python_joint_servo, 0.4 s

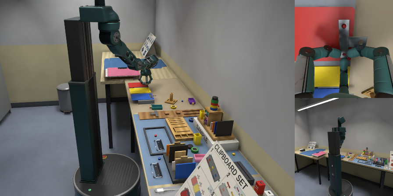R joints -62 42 51 38 -100 82, 257 471 838, 2 -2 -100, 96 -26 2, 14, tips 0 -16 136, 15 9 136, -11 6 134. Torso joints 691. Base. Camera 461 -1475 1569, -9 91 -40, 99 10 1
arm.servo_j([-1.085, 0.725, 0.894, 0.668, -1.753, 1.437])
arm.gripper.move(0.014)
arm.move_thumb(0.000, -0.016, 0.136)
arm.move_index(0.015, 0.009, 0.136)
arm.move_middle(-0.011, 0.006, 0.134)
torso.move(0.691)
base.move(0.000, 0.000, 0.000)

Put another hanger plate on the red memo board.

arm.servo_j([-1.085, 0.727, 0.870, 0.666, -1.735, 1.424])
arm.gripper.move(0.000)
arm.move_thumb(0.000, -0.013, 0.135)
arm.move_index(0.012, 0.005, 0.134)
